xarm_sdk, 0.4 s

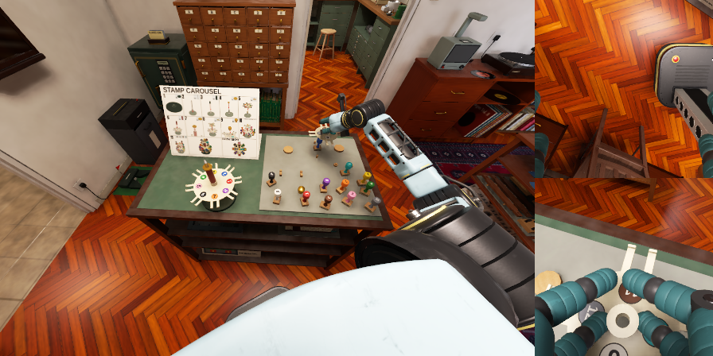R 562 -520 171, 70 -13 -70, -17 -99 1, 2, tips 19 -12 129, 19 7 128, -19 16 131, -19 -18 131. L 292 449 399, -1 0 -100, 0 -100 0, 112, tips 19 66 131, 19 -66 131, -19 -66 131, -19 66 131. Base. Head -26 52. Camera 119 -33 622, 55 -27 -79, -44 -90 0
right.set_servo_cartesian([562.4, -520.1, 171.2, 179.2, -45.3, -9.1])
right.set_gripper_position(19)
right.move_thumb(18.7, -11.8, 128.9)
right.move_index(18.6, 6.8, 127.6)
right.move_middle(-18.6, 16.1, 130.8)
right.move_ring(-18.6, -17.9, 131.0)
left.set_servo_cartesian([291.8, 448.9, 398.7, -179.8, 0.3, -0.1])
left.set_gripper_position(850)
left.move_thumb(18.6, 66.1, 131.0)
left.move_index(18.6, -66.1, 131.0)
left.move_middle(-18.6, -66.1, 131.0)
left.move_ring(-18.6, 66.1, 131.0)
base.move(0.0, 0.0, 0.0)
head.move(-25.9, 52.5)

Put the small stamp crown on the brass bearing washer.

right.set_servo_cartesian([561.1, -383.3, 201.4, 180.1, -45.2, -0.2])
right.set_gripper_position(16)
right.move_thumb(18.7, -11.7, 128.8)
right.move_index(18.6, 6.4, 126.9)
right.move_middle(-18.6, 5.9, 127.3)
right.move_ring(-18.6, -7.4, 127.1)
left.set_servo_cartesian([291.9, 449.0, 398.7, -179.9, 0.3, -0.1])
